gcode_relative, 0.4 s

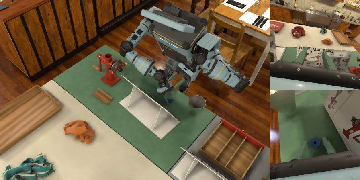R 382 214 16, 12 66 -75, 99 -17 1, 50. L 506 286 366, 90 -17 -40, -19 -98 1, 50. Base. Camera 1405 808 1501, -47 -44 -76, -68 73 0

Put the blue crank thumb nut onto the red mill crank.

T1 G91 G1 X0.0 Y-0.1 Z0.9 A0.0 B0.0 C0.0 S0.0
